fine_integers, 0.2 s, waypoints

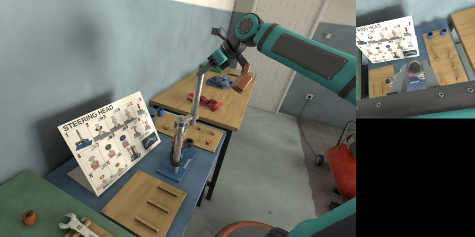R 596 24 428, 58 24 -78, 39 -92 0, 29. Camera 124 575 642, 61 -59 -52, -64 -76 11
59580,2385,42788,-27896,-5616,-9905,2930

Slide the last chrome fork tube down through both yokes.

59472,2394,37741,-27963,-5649,-9838,4
